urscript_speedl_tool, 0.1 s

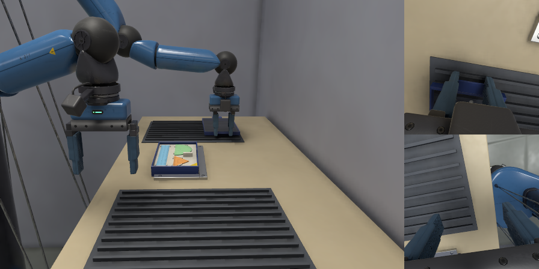R -176 223 540, 0 100 0, -100 0 -4, 91. L 73 288 1004, 0 100 0, -100 0 -4, 39. Base. Camera 317, 0 29 96, 100 -1 0

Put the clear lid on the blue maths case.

speedl(in_tool([0.000, 0.000, 0.000, 0.00, 0.00, 0.00]), a=5) # right
rq_move(7) # right
speedl(in_tool([0.087, 0.043, -0.109, 0.00, 0.00, 0.00]), a=5) # left
rq_move(176) # left
set_base([0.000, 0.000, 0.00])
